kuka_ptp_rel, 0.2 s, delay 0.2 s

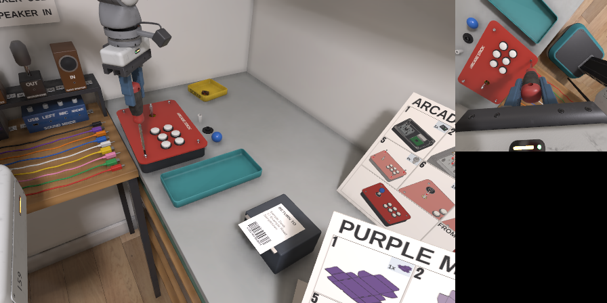R joints -35 19 119 0 42 -101, 427 252 231, 1 0 -100, -70 -72 -1, 31. Torso joints 570. Base. Camera 319 -346 554, 40 66 -63, 88 -48 6

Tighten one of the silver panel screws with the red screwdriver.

PTP_REL {A1 0.17, A2 0.12, A3 0.02, A4 0.37, A5 0.02, A6 21.12}
GRIP(21.6)
